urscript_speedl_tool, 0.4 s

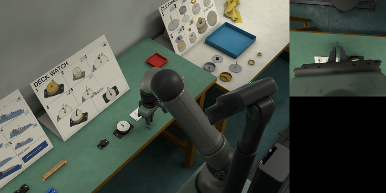R 17 1302 1022, 0 100 0, -56 0 -83, 11. Camera 2218, 0 74 67, 100 0 0

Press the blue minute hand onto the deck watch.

speedl(in_tool([-0.019, -0.001, 0.025, 0.00, 0.00, -0.01]), a=5)
rq_move(230)
